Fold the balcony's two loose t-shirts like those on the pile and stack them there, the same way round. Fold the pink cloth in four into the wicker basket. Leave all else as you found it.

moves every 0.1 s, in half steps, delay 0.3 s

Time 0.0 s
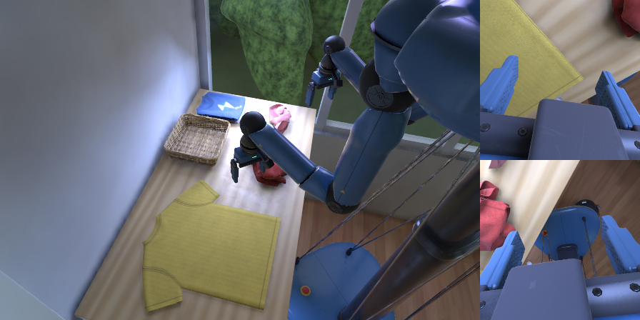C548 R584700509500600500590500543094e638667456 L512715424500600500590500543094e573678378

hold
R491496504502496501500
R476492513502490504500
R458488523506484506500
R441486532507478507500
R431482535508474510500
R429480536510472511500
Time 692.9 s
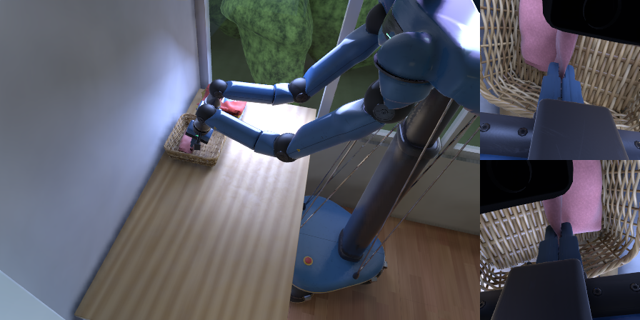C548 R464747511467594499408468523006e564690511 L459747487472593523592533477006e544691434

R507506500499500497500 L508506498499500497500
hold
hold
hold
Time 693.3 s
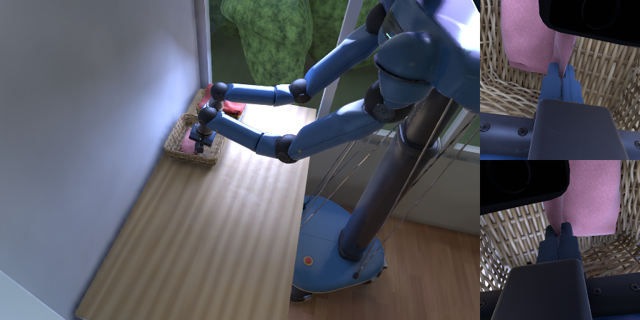C548 R468750510472596498407473523006e565691511 L462750486477595522593528477006e545692434

R503500499 L500500500
R506502499 L504502498
R508504498 L508502498499500497500
R511502497 L511502497
R511502497499500497500 L510502499
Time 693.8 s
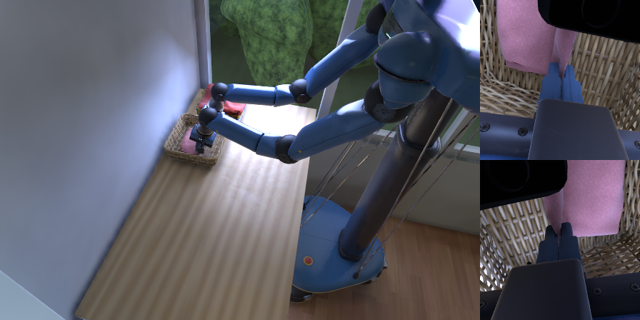C548 R468750510472596498407473523006e565691511 L462750486477595522593528477006e545692434

R511504497 L511504497
R511504497 L509502496499500497500
R512504496 L511504497
R511502497498500499500 L511504497
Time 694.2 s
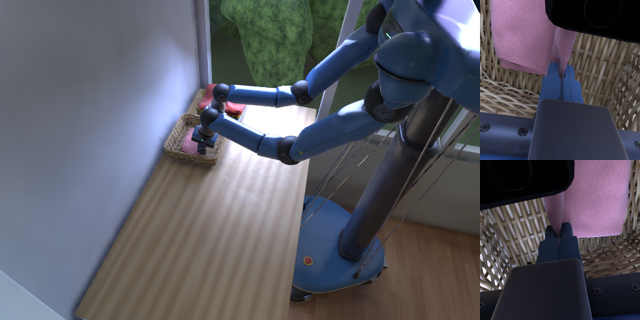C548 R471751509473596498406474523006e567692511 L465751486478595521594526477006e547693433

R511504497499500497500 L512504496499500497500
R511504497499500497500 L511504497
R511504497499500497500 L511504497499500497500
R511504497499500497500 L511502497499500497500
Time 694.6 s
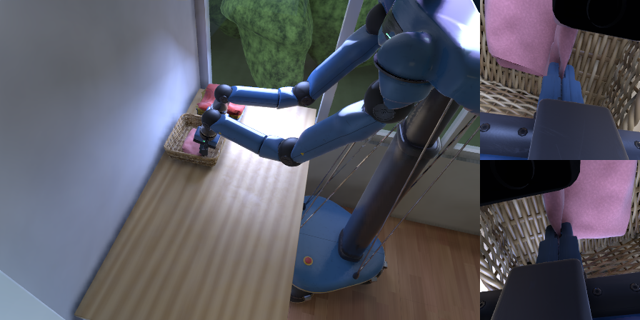C548 R473752509474596497406475523006e568693511 L467752485480596521594525477006e548694433

R509502496499500497500 L508502498499500497500
R506500499 L506502499
hold
hold
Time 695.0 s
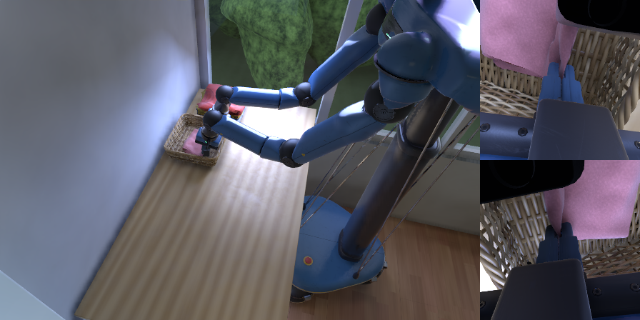C548 R476753508476597497405477523006e570694510 L469753484482596520595522477006e549695432

L503500499
R501498498499500497511 L503500499500500500511
L503498499501500498500
R503498499499500497516 L503498499499500497517
hold
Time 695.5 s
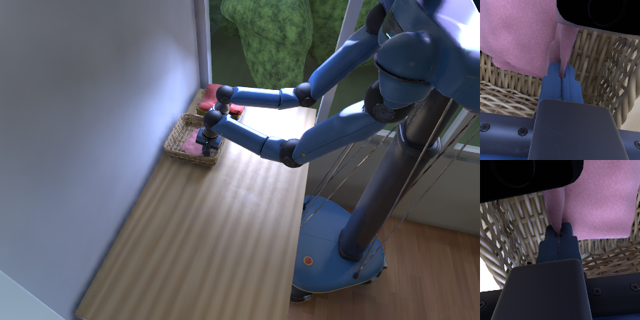C548 R476753508476597497405478523006e569694511 L470753484482596520595522477006e549695432

L503500499
hold
hold
L500498500
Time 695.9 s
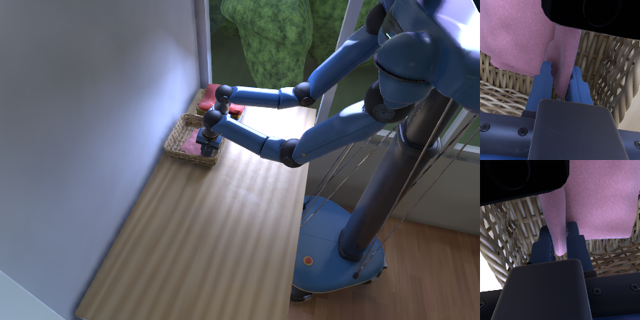C548 R476753508478597496405479523022e569694511 L470753484484597520595521477023e549695432

R501500498
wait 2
R504494500500500496500 L504494500500500496500
R508486498498500492500 L508488498499500490500
R511480497496500491500 L511482497497500489500
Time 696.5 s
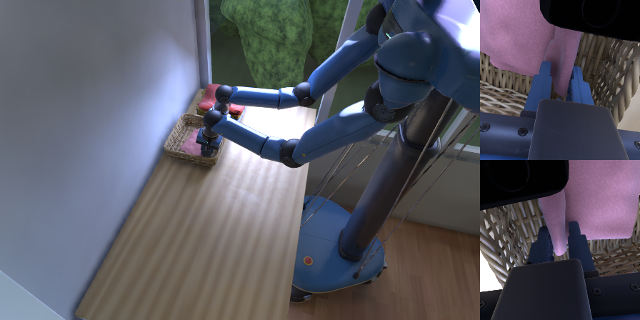C548 R476753508478597496405479523022e569694510 L470753484484597520595521477023e549695432

R513476498498500492500 L511476497496500491500
R510474499499500494500 L508472498499500494500
R504472498499500497500 L506472499
R497472501 L500474500
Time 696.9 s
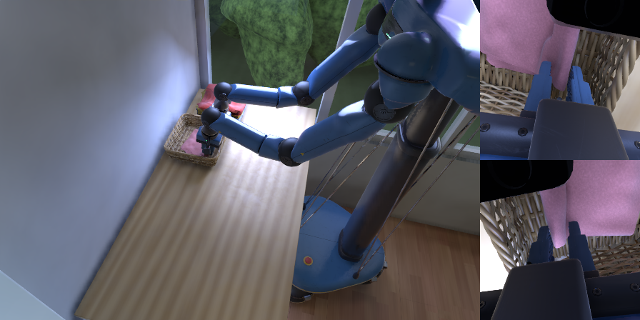C548 R478750508483598495404485524022e568693511 L472750484490598519596514476023e548694433

R494472501502500501500 L493474500501500503500
R489474503501500503500 L489472503
R489474503501500503500 L489474503501500503500
R489472503501500503500 L489472503501500503500
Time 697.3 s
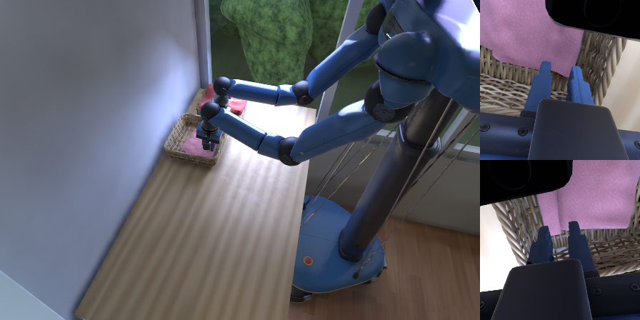C548 R478743508485599495404486524022e567692511 L472743484491598519596514477023e547693433

R492472502500500504500 L492472502501500503500
R492472502501500506500 L491472504501500506500
R493474503 L492474502
R494478501501500503500 L494478501501500503500
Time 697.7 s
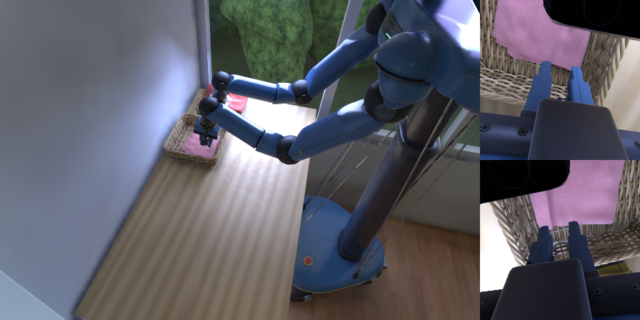C548 R476738508483598495404484524022e566691511 L470738484489598519596516477023e546693433

R494484501501500503500 L494484501
R497492501 L497492501
hold
hold
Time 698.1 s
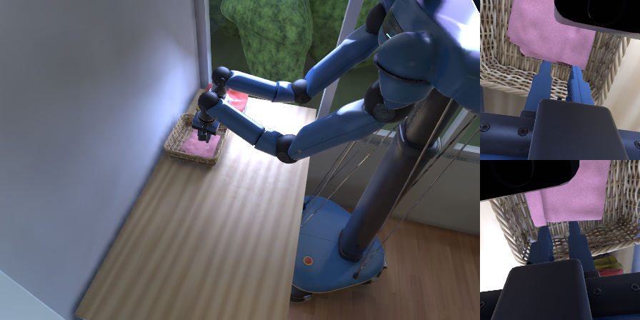C548 R475733508480598496405481524022e565691511 L469733485486597520596518477023e545692434

R503484502501500503503 L490498505500502504496
R507468507501500506506 L475496510499506506489
R510452513505500508500 L460496515498508508500
R511442516506502509510 L450496521495508511487
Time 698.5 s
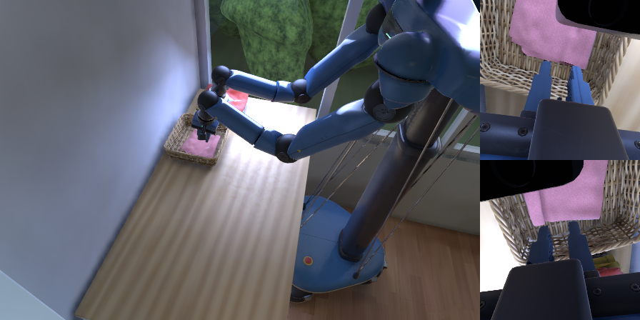C548 R474731509479598496405480523022e565691511 L467732485485597520595520476023e544691434

R511440516505502510500 L445498525495508511500
R509442515505500510506 L444500527495508511500
R505442515507500511500 L443506528494510513500
R503446514507502511500 L443512531496510514493
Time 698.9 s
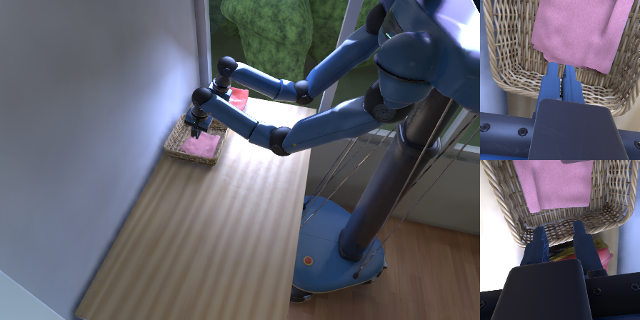C548 R477721511473596500406474524032e567692511 L458732489480596518592525470007e540687437

R503458511504502509500 L454514528498508511500
R503470507503500507500 L469510521498506508500
R502484504 L484506511
R502496501502500501503
